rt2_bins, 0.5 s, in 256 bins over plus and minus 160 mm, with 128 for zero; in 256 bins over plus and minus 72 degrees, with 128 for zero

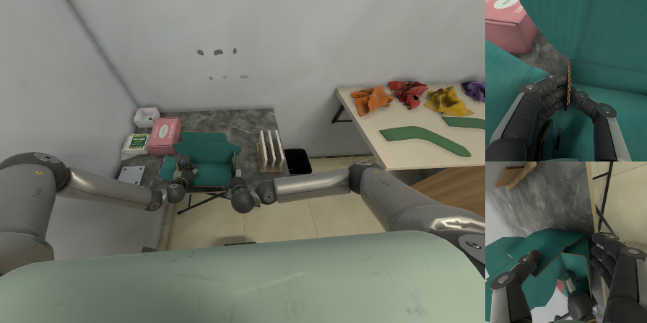R 449 7 90, 66 12 -74, -74 24 -62, 82, tips 0 -51 145, 23 48 147, 0 49 147, -23 49 147. L 575 234 37, 84 -1 -54, 0 -100 2, 0, tips 0 10 144, 23 -5 146, 0 -5 145, -23 -5 145. Camera 123 -5 753, 54 -4 -84, -8 -100 0

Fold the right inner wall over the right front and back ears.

0 131 162 127 128 128 128 88 128 128 128 128 128 128 128 128 128 128 128 128 128 128 128 128 128 128 255 128 128 128 128 128 128 128 128 128 128 128 128
